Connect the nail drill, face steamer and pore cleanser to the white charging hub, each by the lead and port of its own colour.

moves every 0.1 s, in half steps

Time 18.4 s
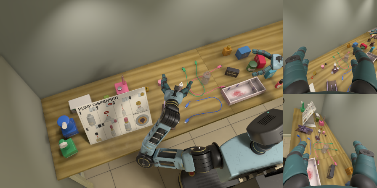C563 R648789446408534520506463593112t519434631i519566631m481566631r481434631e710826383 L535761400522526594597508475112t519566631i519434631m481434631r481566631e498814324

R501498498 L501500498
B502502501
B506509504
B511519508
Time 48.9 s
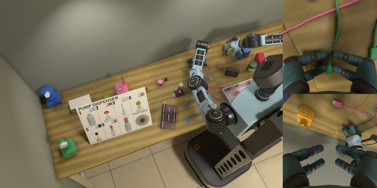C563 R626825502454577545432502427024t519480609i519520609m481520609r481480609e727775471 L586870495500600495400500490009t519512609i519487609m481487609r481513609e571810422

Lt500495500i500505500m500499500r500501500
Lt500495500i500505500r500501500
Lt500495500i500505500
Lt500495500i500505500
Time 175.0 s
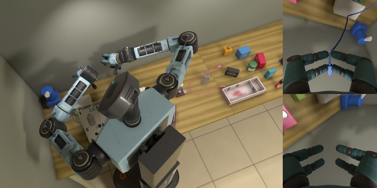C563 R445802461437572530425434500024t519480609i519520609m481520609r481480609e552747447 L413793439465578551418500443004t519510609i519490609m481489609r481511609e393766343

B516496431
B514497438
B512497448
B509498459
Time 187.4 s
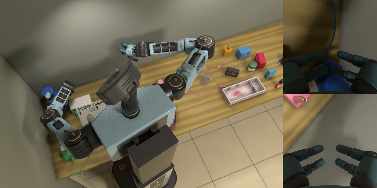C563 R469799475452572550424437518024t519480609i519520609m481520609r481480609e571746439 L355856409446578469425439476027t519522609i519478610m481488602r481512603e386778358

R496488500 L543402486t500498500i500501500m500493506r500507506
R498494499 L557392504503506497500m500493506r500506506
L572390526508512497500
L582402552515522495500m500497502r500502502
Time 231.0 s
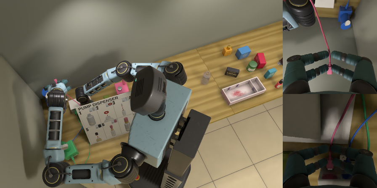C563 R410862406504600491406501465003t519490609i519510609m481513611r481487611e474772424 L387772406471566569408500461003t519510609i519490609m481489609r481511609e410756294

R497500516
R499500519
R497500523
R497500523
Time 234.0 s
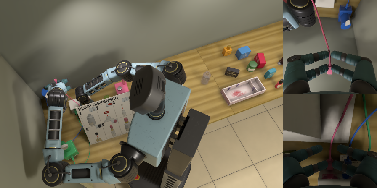C563 R410862406504599491406501465029t519477609i519523609m481512602r481488602e475772425 L387772406471566569408500461003t519510609i519490609m481489609r481511609e410756294

R505494498m500497496r500502497 L505500498
R504486495m500499497r500500498 L505508498500498500500
R504472495i500499500m500500499r500499500 L509518495500494500500
R503452497498500499500m500504502r500495503e498468525 L516536487500490500500
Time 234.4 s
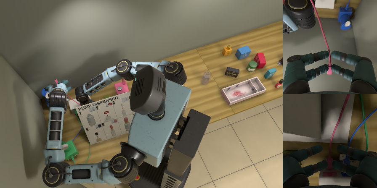C563 R410860406504600491406501465029t519477609i519522609m481513603r481487603e475771426 L387774405470566569408500460003t519510609i519490609m481489609r481511609e410756294

R502436505494500498500m500508506r500492506 L526552479498484499500
R496428524486502496500m500509506r500492506 L531564474498480499500
R489422545481502494500r500494504 L533568473496480498500
R487414566483502495500 L526558479496482498500
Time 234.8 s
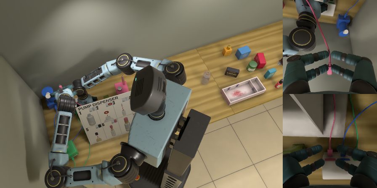C563 R409849410506599485406500465028t519477609i519522609m481521608r481479608e475766432 L391784402463567565413500451003t519510609i519490609m481489609r481511609e411761291

R490406576490500498500i500499500m500500501r500500501 L520542484
R499392580500502511500t500503499i500496498m500496499r500504499 L515524491498492499500
R510382580508506527500t500501499i500499499m500500501r500500501e558426605
R521380569514512549500t500504498i500494497m500495498r500505498
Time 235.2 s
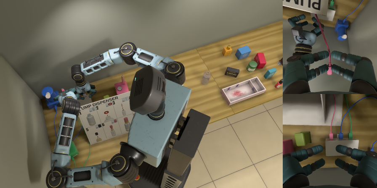C563 R407833422498599485406493467024t519479608i519520608m481520609r481481609e479758442 L393788400461568563415500447003t519510609i519490609m481489609r481511609e412763290

R532386553516516565500t500504501i500496501m500496501r500504501
R545396532513518577500t500504501
R552402516509518582500t500504501i500497502m500496501r500504501
R556412500505514580500t500505500i500496500m500495500r500505500
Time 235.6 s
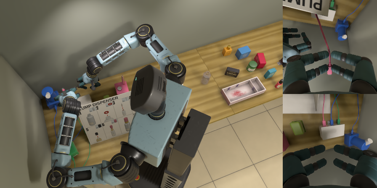C563 R412816430458591496413458474015t519484609i519515609m481515609r481485609e500747461 L393788400461568562415500447003t519510609i519490609m481489609r481511609e412763290

R556422491503510575500t500505500i500495500m500495500r500505500
R546440489503506560500t500505500i500495500m500496500
R535456489502504542500t500502499i500496498m500496498r500504498
R521474491501502524500t500506495i500490493m500490493r500510493
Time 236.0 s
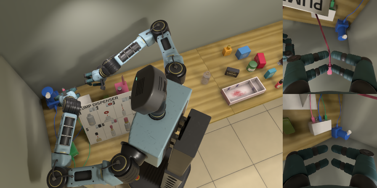C563 R419806429431573499429433477005t519489608i519510608m481510608r481490608e519748468 L394788400461568562415500447003t519510609i519490609m481489609r481511609e412763290

Rt500502499i500497498m500497498r500503498
Rt500505497i500494496m500494496r500506496
Rt500498503i500504504m500504503r500496503
R501500498
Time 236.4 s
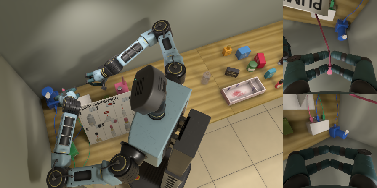C563 R419805428429571499431431477000t519491607i519507606m481508607r481493607e521748469 L393788400461568562415500447003t519510609i519490609m481489609r481511609e412763290

Lm500522476
Rt500499501
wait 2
R500500496
hold
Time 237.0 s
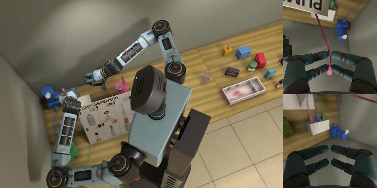C563 R419806428429571499431431477004t519490609i519510609m481510609r481490609e521748468 L393788400461568562415500447003t519510609i519490609m481489609r481511609e412763290

hold
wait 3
B500500498
B500501495
B501501491
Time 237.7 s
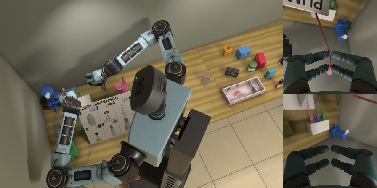C563 R420806429429571499431431477004t519490609i519510609m481510609r481490609e522749468 L394788401461568563415500447003t519510609i519490609m481489609r481511609e411763291

B501501489
B501501487
B501502486
R503498499 B501502485
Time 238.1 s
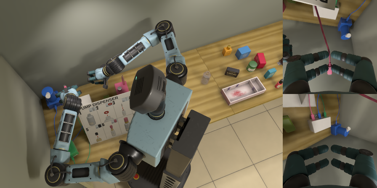C563 R422806432429571502430431480004t519490609i519510609m481510609r481490609e526749468 L395788405463568564413500450003t519510609i519490609m481489609r481511609e409763295

B501502484
B501502483
B502503482
B502502483
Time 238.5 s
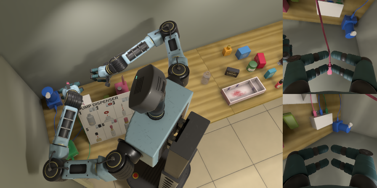C563 R425806435430571505430431483004t519490609i519510609m481510609r481490609e531749467 L397788410466568565411500454003t519510609i519490609m481489609r481511609e406763299

B501502484
B501502486
Lr500478476 B501502487
B501501489
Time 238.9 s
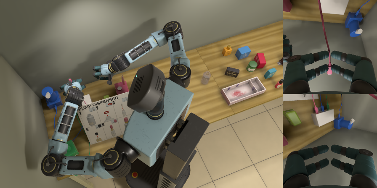C563 R429806440430571509429431486004t519490609i519510609m481510609r481490609e535749466 L400788415469568567409500459003t519510609i519490609m481489609r481511609e403763304

B500501491
B500501494
L501498498
B500500499
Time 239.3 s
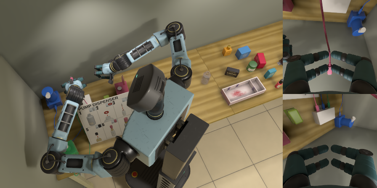C563 R431806441430571510429431488004t519490609i519510609m481510609r481490609e538749465 L401788417471568568408500460003t519510609i519490609m481489609r481511609e403763306

B501500497
B501500494
B501501492
B500501490
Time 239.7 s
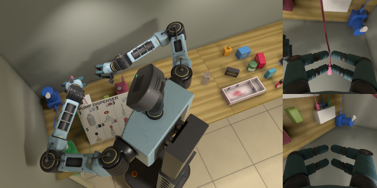C563 R432806442430571511428431489004t519490609i519510609m481510609r481490609e539749465 L402788419472568568408500462003t519510609i519490609m481489609r481511609e402763308

B501502487
B501502485
B501502484
B501502484
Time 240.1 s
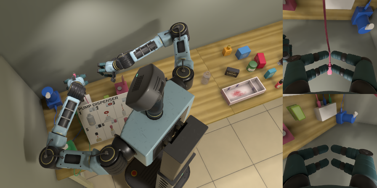C563 R436806445431571514428431492004t519490609i519510609m481510609r481490609e544749464 L404788423475568569406500465003t519510609i519490609m481489609r481511609e400763312

B502502483
B502502483
B501502483
B501502484
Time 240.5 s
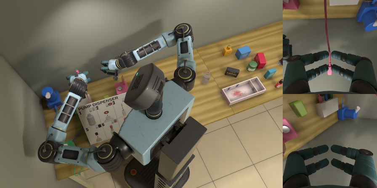C563 R440806449431571517428431495004t519490609i519510609m481510609r481490609e549749462 L408788429478568570405500470003t519510609i519490609m481489609r481511609e398763318

B501502485
B501502487
B501501490
B501501492
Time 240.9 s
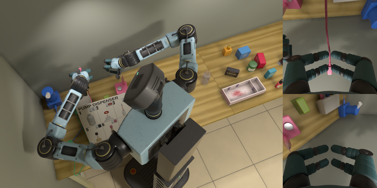C563 R443806452432571520428431498004t519490609i519510609m481510609r481490609e553749460 L411788432481568571403500474003t519510609i519490609m481489609r481511609e396763322

B500501495
hold
B500500499
B500500497
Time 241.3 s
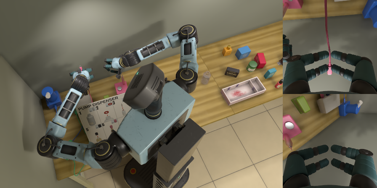C563 R444806452432571520428431499004t519490609i519510609m481510609r481490609e554749460 L411788433481568571403500475003t519510609i519490609m481489609r481511609e396763323

B501500494
B501501491
B501501489
B501502487
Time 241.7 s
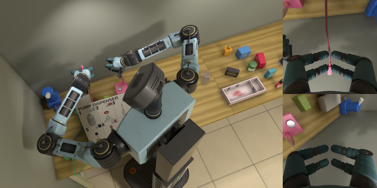C563 R446806454433571522428431500004t519490609i519510609m481510609r481490609e556749459 L413788435483568572403500477003t519510609i519490609m481489609r481511609e395763326

B501502485
B501502483
B501502483
B501502483
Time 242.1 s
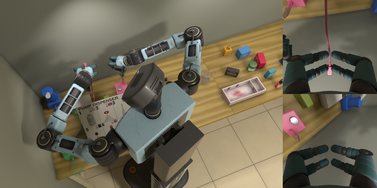C563 R451806456434571525428431504004t519490609i519510609m481510609r481490609e561749457 L417788440487568572402500482003t519510609i519490609m481489609r481511609e394763331

B501502483
B502502483
B502502485
B501502486
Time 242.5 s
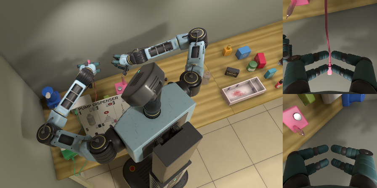C563 R456806459435571528428431507004t519490609i519510609m481510609r481490609e565749454 L421788445490568573401500486003t519510609i519490609m481489609r481511609e392763337

B500502488
B501501490
B501501493
B500500495
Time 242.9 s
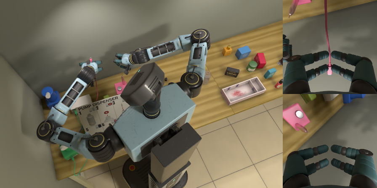C563 R459806461436571530428431509004t519490609i519510609m481510609r481490609e568749452 L423788447492568573401500489003t519510609i519490609m481489609r481511609e392763340

hold
B500500498
B501501497
B501501494
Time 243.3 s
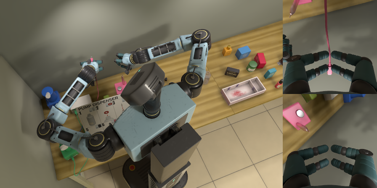C563 R460806461436571531428431510004t519490609i519510609m481510609r481490609e569749452 L424788448493568573400500490003t519510609i519490609m481489609r481511609e392763341

B501501491
B501501488
B501502486
B501502485
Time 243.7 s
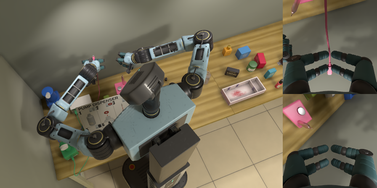C563 R463806463437571533429431513004t519490609i519510609m481510609r481490609e572749450 L427788451495568573400500493003t519510609i519490609m481489609r481511609e391763345

B501502484
B501502483
B501502482
B501502483
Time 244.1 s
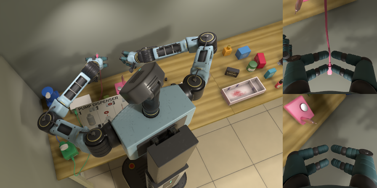C563 R468806465439571536429431516004t519490609i519510609m481510609r481490609e576749447 L432788454499568574400500498003t519510609i519490609m481489609r481511609e391763351

B501502484
B501502485
B501502486
B501502489
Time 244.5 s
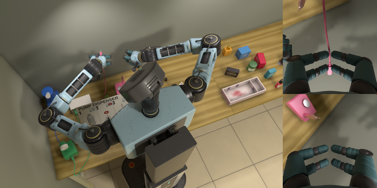C563 R473806467441571538430431519004t519490609i519510609m481510609r481490609e580749443 L436788458502568574400500503003t519510609i519490609m481489609r481511609e391763356

B501501491
B501501494
B500500496
B500500498
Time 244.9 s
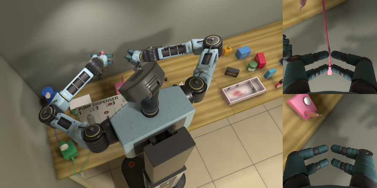C563 R475806467442571540431431521004t519490609i519510609m481510609r481490609e582749442 L438788459504568574400500505003t519510609i519490609m481489609r481511609e390763359

B500500496
B501501495
hold
hold
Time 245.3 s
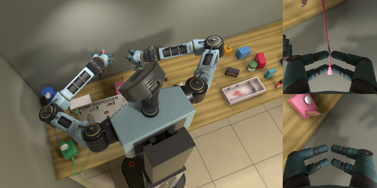C563 R477806468442571540431431521004t519490609i519510609m481510609r481490609e583749441 L439788460504568574400500506003t519510609i519490609m481489609r481511609e390763360

hold
hold
hold
hold
